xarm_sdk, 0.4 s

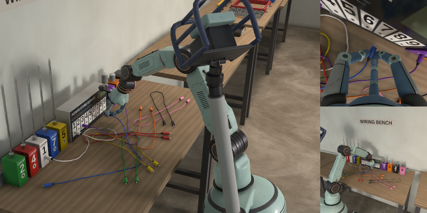R 571 -141 49, 45 0 -89, -8 -100 -4, 5, tips 0 -19 145, 6 4 146, -4 4 142. Base. Camera -301 1491 1005, 32 -84 -45, -93 -37 3
arm.set_servo_cartesian([570.9, -140.6, 48.7, -177.5, -26.9, -5.9])
arm.set_gripper_position(30)
arm.move_thumb(0.0, -18.8, 145.4)
arm.move_index(6.0, 3.8, 145.7)
arm.move_middle(-3.6, 4.3, 141.9)
base.move(0.0, 0.0, 0.0)

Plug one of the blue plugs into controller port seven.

arm.set_servo_cartesian([593.6, -142.4, 46.3, -179.4, -27.0, -2.0])
arm.set_gripper_position(76)
arm.move_thumb(0.0, 2.6, 134.1)
arm.move_index(-20.2, -12.1, 122.6)
arm.move_middle(14.6, -8.6, 126.8)
base.move(0.2, 0.0, 0.0)
